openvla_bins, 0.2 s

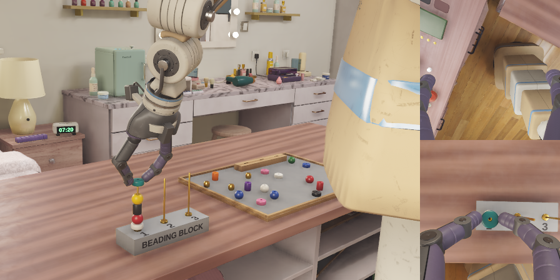R -123 62 864, -31 79 54, 76 -14 64, 18, tips 0 -18 146, 0 17 147. L -262 -19 451, -3 97 25, 35 -22 91, 126, tips 0 75 146, 0 -74 147. Base. Camera 410, 4 -97 -25

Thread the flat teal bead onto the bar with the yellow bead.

128 131 129 128 128 128 7 128 128 128 128 128 128 128 128 128 128 128 128 255 128 128 128 128 128 128 128 128 128
